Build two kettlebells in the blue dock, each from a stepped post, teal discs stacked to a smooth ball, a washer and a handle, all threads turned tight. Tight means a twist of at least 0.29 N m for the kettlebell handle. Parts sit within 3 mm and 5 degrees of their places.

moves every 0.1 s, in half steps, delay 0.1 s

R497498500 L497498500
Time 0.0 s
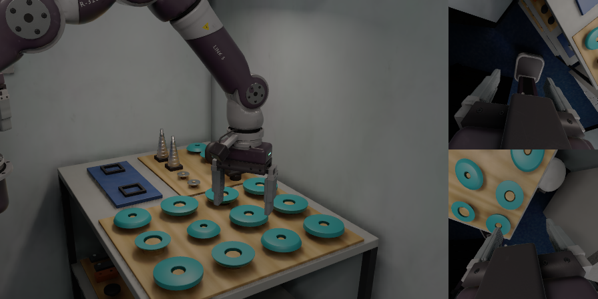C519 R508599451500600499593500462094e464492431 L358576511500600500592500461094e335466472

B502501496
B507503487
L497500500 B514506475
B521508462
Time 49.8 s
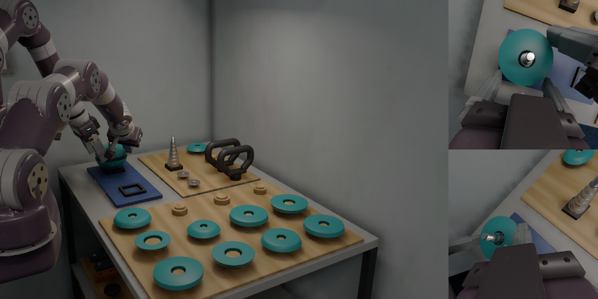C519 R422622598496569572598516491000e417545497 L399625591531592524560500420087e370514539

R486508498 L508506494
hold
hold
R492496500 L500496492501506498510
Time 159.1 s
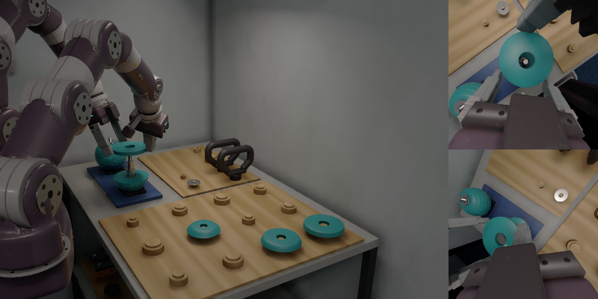C519 R446606556493587548594522475000e436522469 L422607559537592489473499404088e384506518

R488528499 L507524498
R488550499 L507546498
R488564497 L507562498
R488564497 L507560498
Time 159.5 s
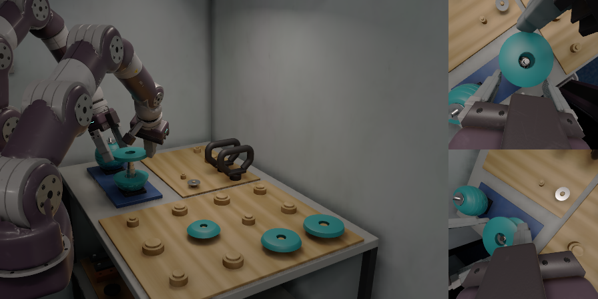C519 R446612557492587548594522475000e437525471 L422613559538592489474499403088e385509522

R488552497 L507550498
R487536496 L505534497
R487522494 L505518497
R489510495 L507506498
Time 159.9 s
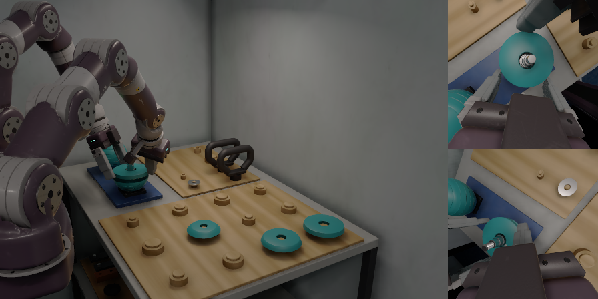C519 R446624557492587548594523475000e438532475 L422626559538592489474499403089e387516528

R490502497 L509498498
hold
hold
R495498494 L498496501499498498510
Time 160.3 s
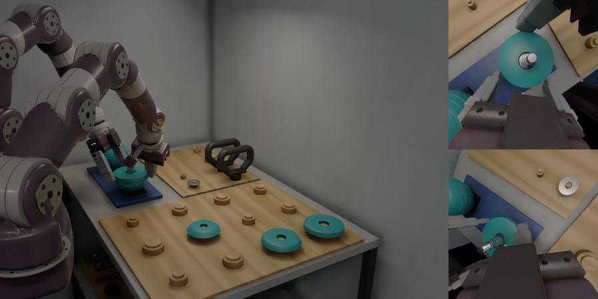C519 R446626557492587548594523475000e438533475 L422627559538592490474500403089e387517528

R502498492 L488496505499498498504
R510498493 L480496505
R514494494 L479492502501500498500
R512476493 L488476499
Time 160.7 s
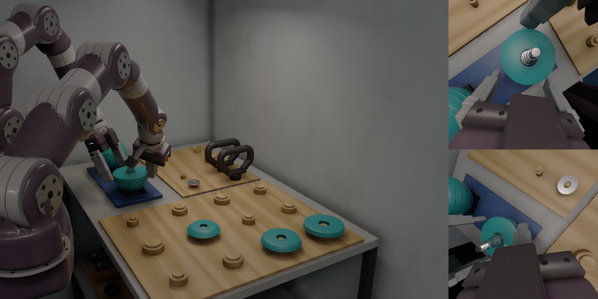C519 R447626556491587548594524475000e439533475 L420627560539592489475499403093e386517529

R514458494502502501500 L504458495
R540456484502504499500 L539452486500496500500
R572466475506508495500 L573456477500492500500
R594480471507510496500 L595470473500492500500
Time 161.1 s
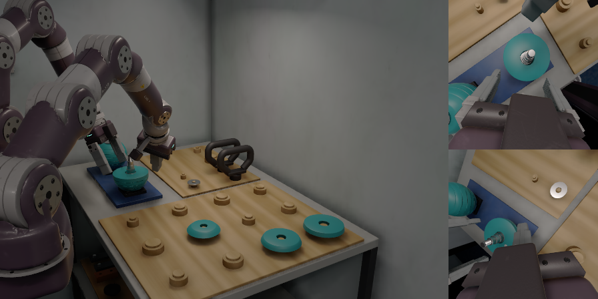C519 R451619554491587549594524474000e441528472 L422620560539591490476500403093e385512525

R599492468507510496500 L601484469500492500495
R599500468506510493500 L603494469501492498500
R599504468506512493500 L601498469499492498500
R599504468508512494500 L601500469499490498500
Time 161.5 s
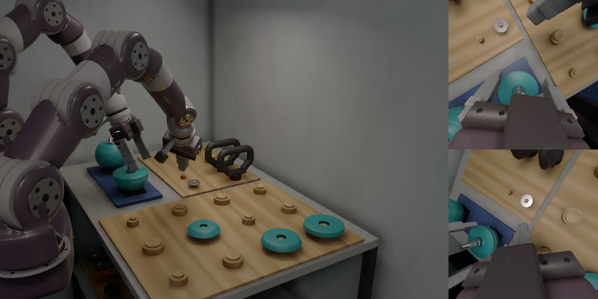C519 R475617547499584554592522468000e453527466 L446616553539592493483500402088e397511519

R599506466508512494500 L603502469501490498500
R601506467508512494500 L604504470501492498500
R601508467508512494500 L603508467501492498496
R599508466508510494500 L603510469501492498500
